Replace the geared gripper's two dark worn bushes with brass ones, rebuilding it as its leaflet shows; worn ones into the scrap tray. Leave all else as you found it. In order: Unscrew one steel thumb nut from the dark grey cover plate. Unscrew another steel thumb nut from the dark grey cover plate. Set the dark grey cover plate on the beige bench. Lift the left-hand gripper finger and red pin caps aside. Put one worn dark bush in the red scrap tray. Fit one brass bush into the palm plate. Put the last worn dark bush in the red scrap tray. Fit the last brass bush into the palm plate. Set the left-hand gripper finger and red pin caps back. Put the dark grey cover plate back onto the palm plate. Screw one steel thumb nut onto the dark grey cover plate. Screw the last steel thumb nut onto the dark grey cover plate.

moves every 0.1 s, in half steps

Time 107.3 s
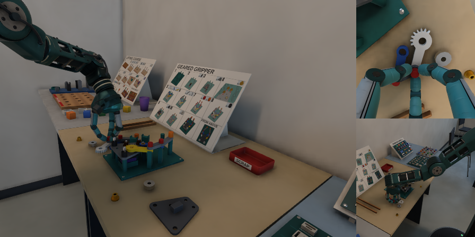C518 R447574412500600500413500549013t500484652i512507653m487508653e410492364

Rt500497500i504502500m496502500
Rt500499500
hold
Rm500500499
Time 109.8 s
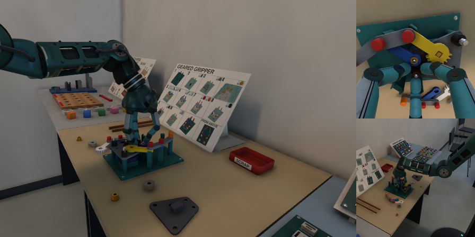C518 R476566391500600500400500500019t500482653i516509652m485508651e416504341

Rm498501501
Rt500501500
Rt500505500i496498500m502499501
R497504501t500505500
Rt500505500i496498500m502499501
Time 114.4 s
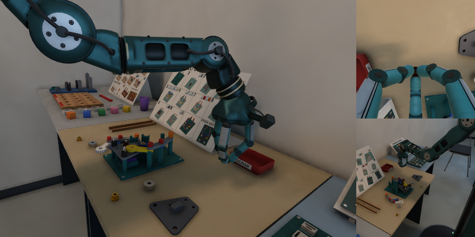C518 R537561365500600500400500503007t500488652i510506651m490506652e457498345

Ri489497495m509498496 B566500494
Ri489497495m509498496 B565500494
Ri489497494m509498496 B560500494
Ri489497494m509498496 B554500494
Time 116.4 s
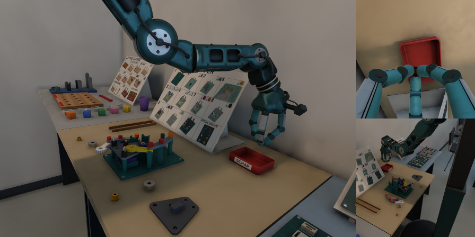C518 R568561392500600500400500506007t500488652i510506651m490506652e487498374

R494530491i488498495m510498496
R492534490i488499495m510498496
R496526492i488499495m510498496
R498516496i488499495m510497495
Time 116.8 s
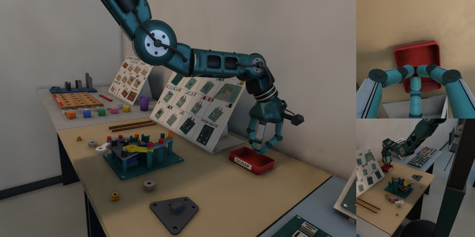C518 R567567390500600500400500506007t500488652i510506651m490506652e487499373

R500504500i488499495m510497495
Rt500507496i488499495m510497495
Ri488499494m510497495
R501506498i488499494m510497495
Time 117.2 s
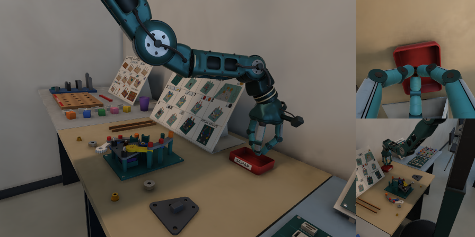C518 R567568390500600500400500506007t500488651i510506651m490506652e486499373

R503518495i488499494m510497495
R504526493501500498500i489499495m510497495
R502530497i489499495m510497495
R501528498i489499495m510497495
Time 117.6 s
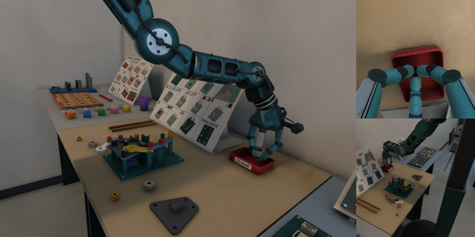C518 R567573389500600500400500506007t500488651i510506651m490506652e488498373

R500524500i489499495m510497495
R498518499i489499495m510497495
Ri489499495m510497495
Ri489499495m510497495
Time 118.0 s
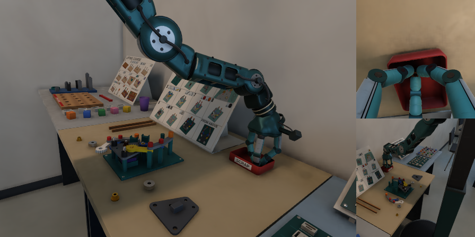C518 R567577389500600500400500506007t500488651i510506651m490506652e489497373

Ri489499495m510497495
Ri489499495m510497495
Rt500504498i494499497m506499497
Rt500501500i499500500m501500500
R502500501t500499500i501500500m499500500
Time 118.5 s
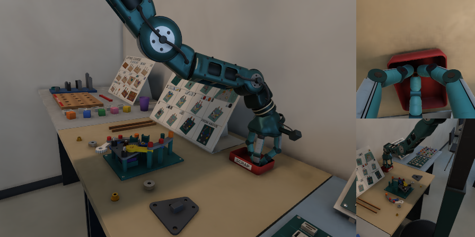C518 R567577389500600500400500506009t500487652i511506652m489506652e489497373

Rt500498500i501501500m499501500
Rt500498499i501501499m498501499
hold
Rt500499500m499501500
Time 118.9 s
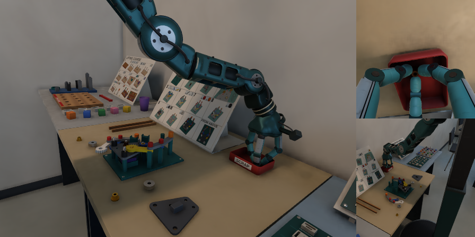C518 R567577389500600500400500506014t500484652i512507651m487508652e490497374

Ri502501501m498501501
Rt500499501i502501501
Rt500499501i502501502
R500496500i502501501
R498490499t500499500
R498482499
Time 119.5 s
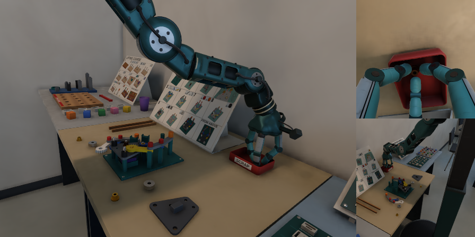C518 R567575389500600500400500506017t500483652i515508652m486508652e489497373

R500472500
R487466498
R461466490
R440472486500506500500
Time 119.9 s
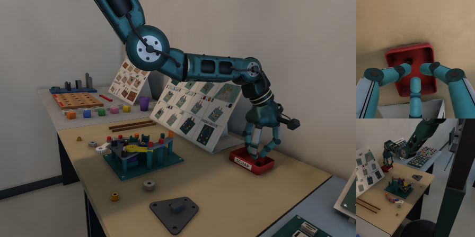C518 R564569388501600500400501506017t500483652i515509652m486508652e483502372

R436482484500516500500
R441490487499524502500
R444494486499532502500
R438494485499536502500
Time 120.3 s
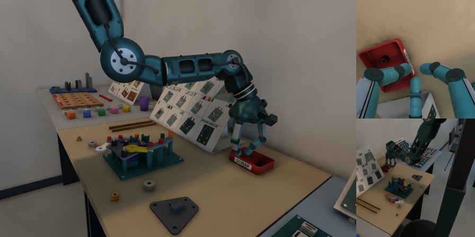C518 R551566385501600500402501522017t500483652i515509652m486508652e470509369

R427496482501538503500
R417494480502538501500
R406494478500536500500
R401494474499536502500
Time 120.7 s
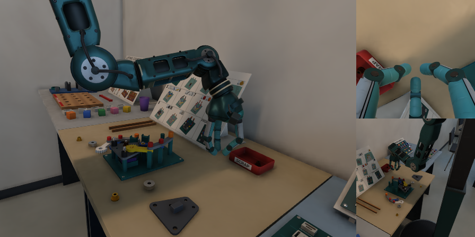C518 R531565380501600501414501551017t500483652i515509652m486508652e456514366

R400496476499538502500
R403496476499536502500
R409496477499534502500
R424496480501528503500
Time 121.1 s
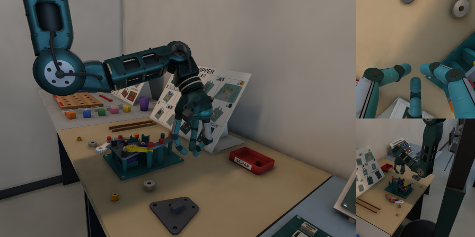C518 R511563375502600500430501571017t500483652i515509652m486508652e440516361

R447498486501520503500
R468500493501512503500
hold
R498500499499500502500
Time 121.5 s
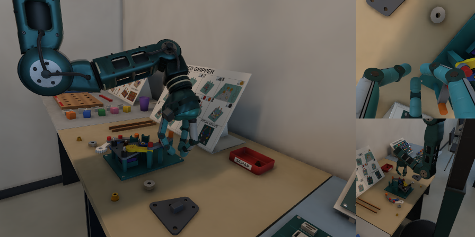C518 R506563374501600501435500576017t500483652i515509652m486508652e435516358

hold
R500500500
B497500501
B487500503
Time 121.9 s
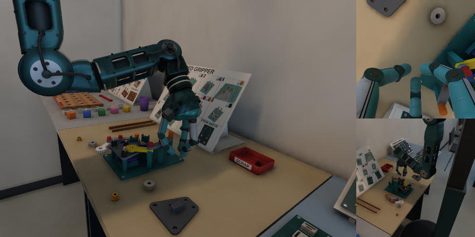C518 R505563373500600500435500576017t500483652i515509652m486508652e435516358

B473500507
B459500511
B448499515
B441499517
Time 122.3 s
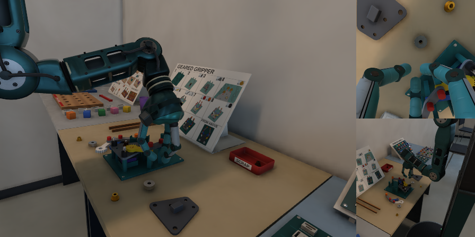C518 R491563363500600500432500573017t500483652i515509652m486508652e424516347

B439499516
B442499514
B450499513
B461500510
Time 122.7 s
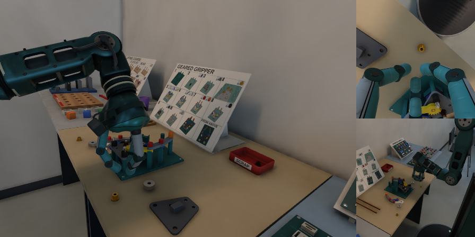C518 R474563348501600501429500571017t500483652i515509652m486508652e407516329

B475500506
hold
hold
hold
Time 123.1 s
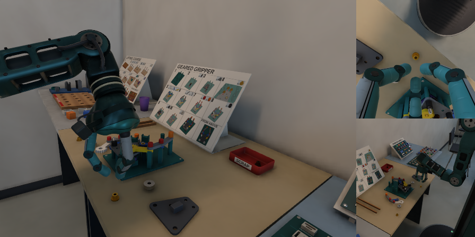C518 R472563346500600500429500570017t500483652i515509652m486508652e403516325

hold
hold
hold
hold
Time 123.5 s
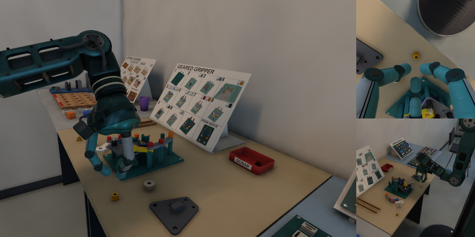C518 R472563346500600500429500570017t500483652i515509652m486508652e403516325

hold
hold
hold
R498502499
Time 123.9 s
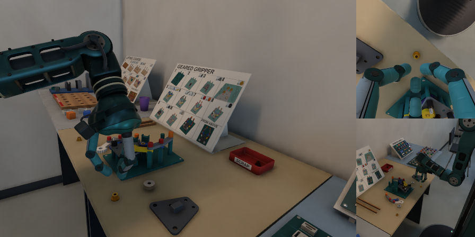C518 R472563346500600500429500570017t500483652i515509652m486508652e403516325

R496514495
R494526494
R496534495
R498534496
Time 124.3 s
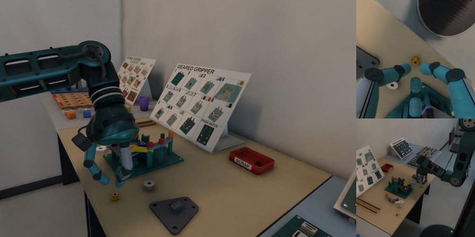C518 R471569345500600500429500570017t500483652i515509652m486508652e402516324

R498522496
hold
hold
hold
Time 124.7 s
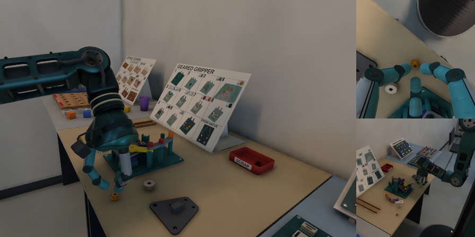C518 R471571345500600500429500570017t500483652i515509652m486508652e401516324

R502514501t500497500i503502500m497502500
R502528501499502502500
R502534501
R502530501500500500500
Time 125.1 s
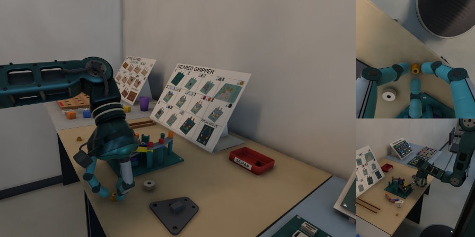C518 R471576345499600500429500571024t500480652i518510652m483510652e402516324

R500520500
hold
hold
Rt500502500i498499500m502499500
Rt500505500i496498500m504498500
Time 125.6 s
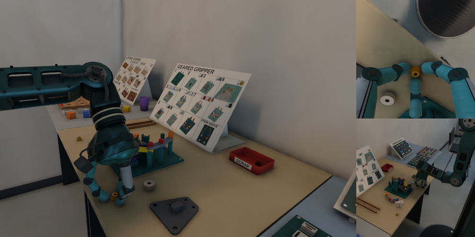C518 R471578345500600500429500570023t500480652i517510652m483510652e402516324

Ri496498500
Rt500505500i496497500m504498500
Rt500504500i496497500m504498500
Rt500504500i496497500m504498500
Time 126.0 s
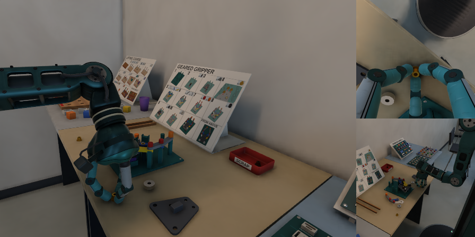C518 R471578345500600500429500570012t500487652i513507653m488507652e402516324

Rt500505500i495497500m504497500
Rt500502499i497498498m503498498
Rt500506497i491495495m509495495
Rt500510494i486492491m514492491
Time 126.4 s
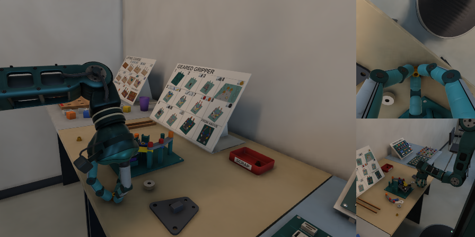C518 R471578345500600500429500570008t500488653i511506653m489506652e402516324

Rt500511494i485492491m515492491
hold
R500498500
R500488500
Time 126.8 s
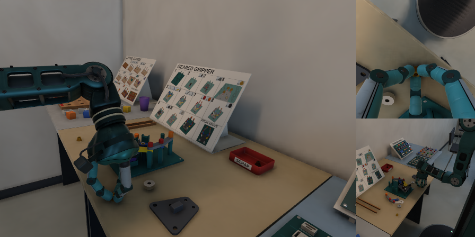C518 R471578345500600500429500570007t500489652i510506652m490506652e402516324

R502474501
R502450508
R502434518
R504436537500496500500
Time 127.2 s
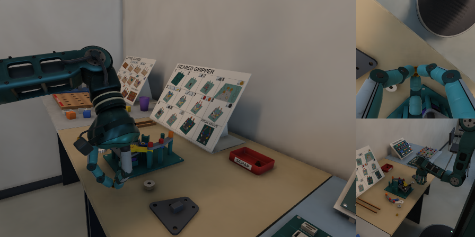C518 R471570346500600500429500570007t500489652i510506652m490506652e403516324

R505448549500492500500
R505464549500482500500
R505478542499470502500
R506486545499464502500
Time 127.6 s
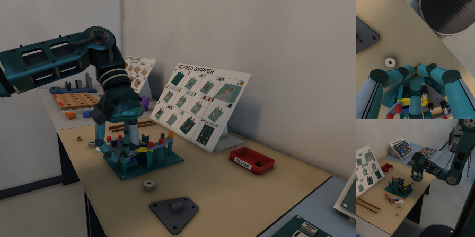C518 R472560356500600499420500561006t500489652i510506652m490506652e407516328

R507486551502464501500
R507488561502464501500
R507490568500464500500
R507492568500464500500
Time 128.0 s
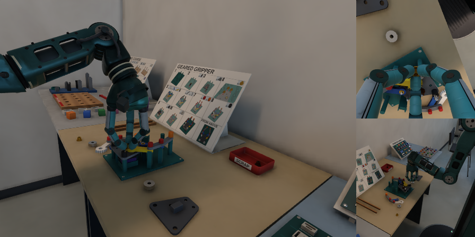C518 R474558369500600499407500538006t500489652i510506652m490506652e411516332

R505492564503466499500
R506494555503466499500
R505496547502466501500
R504498544500470500500
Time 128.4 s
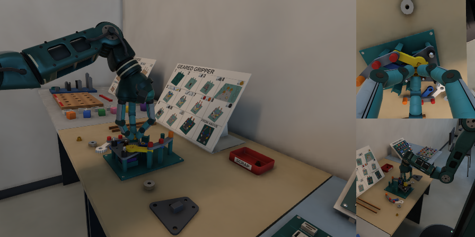C518 R475556381500600499401500513006t500489652i510506652m490506652e414515336

R506500545500476500500
R506508548503486499500
R504516544503494499500
R502518526
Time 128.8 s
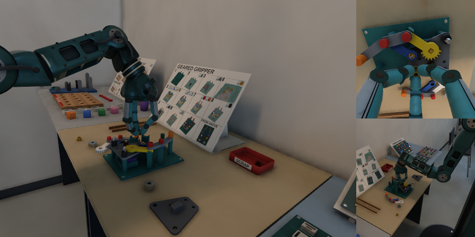C518 R476557389500600500400500501006t500489652i510506652m490506652e417514341

R502516508500500500500
R500510500
hold
hold
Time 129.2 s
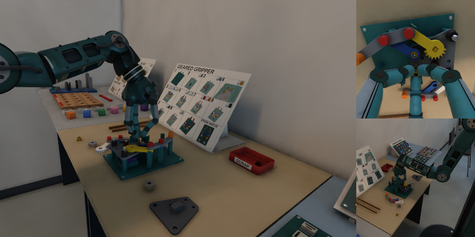C518 R476560391500600500400500501006t500489652i510506652m490506652e418514341

hold
R500508500
R500514500
R500518500
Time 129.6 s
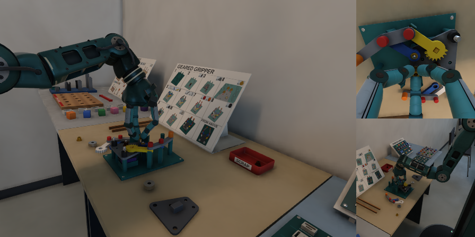C518 R476562391500600500400500501006t500489652i510506652m490506652e417514341

R500520500
R500520500
R498518499
hold
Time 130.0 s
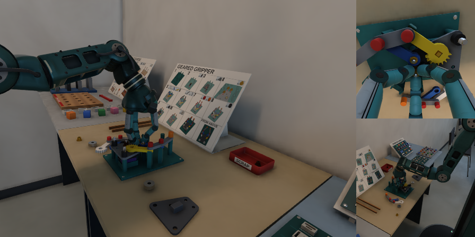C518 R476566391500600500400500501006t500489652i510506652m490506652e417514341

R500504500
hold
hold
Rt500505497i493496496m507496496
Rt500501500i499500500m501500500
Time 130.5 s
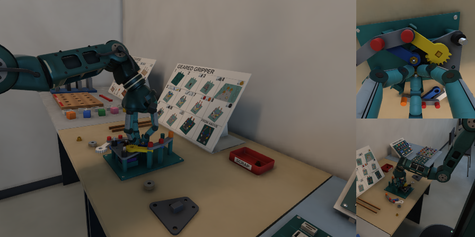C518 R476566391500600500400500501008t500488652i511506652m489506652e417514341

Rt500499500i501500500m499500500
Rt500499500i501501500m499501500
Rt500498500i502501500m498501500
Rt500497500i502501500m498501500
Rt500495500i504502500m496502500
Rt500495500
Rt500496500i504502500m496502500
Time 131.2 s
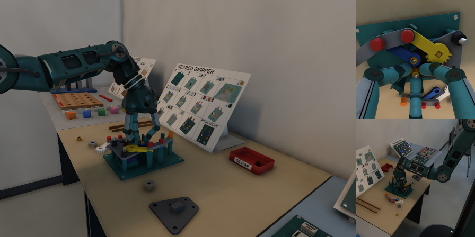C518 R476566391500600500400500501016t500483652i514508651m487508651e417514341

hold
R499500502t500501500m496502501
hold
R499490502m496502502
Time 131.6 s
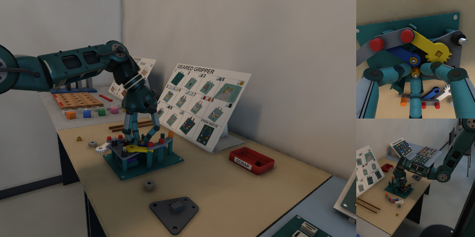C518 R476566391500600500400500501018t500483652i516509651m486508651e417514341

R499474502i499500500
R492462497500498500500m498501501
R477462487500496500500t500499500i499500500m501500500
R464478478500494500500t500499501i500500501
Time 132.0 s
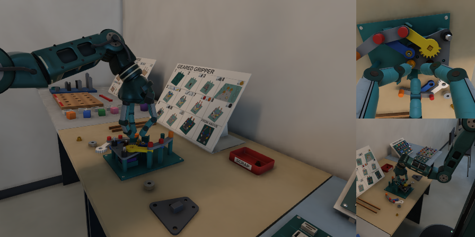C518 R473559390500600500400500499020t500483652i516509652m483510652e416514340

R459504475500492500500
R469528482
R484542492
R496538499
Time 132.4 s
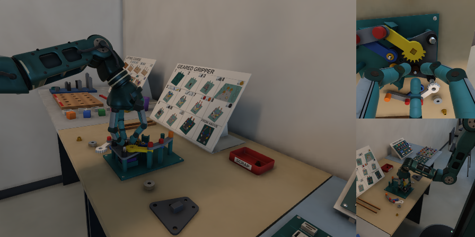C518 R467565386500600500400500496020t500482653i516509652m484509652e411516334

R502520501
hold
Rt500499500
hold
R500502500t500505500i496498500m504498500
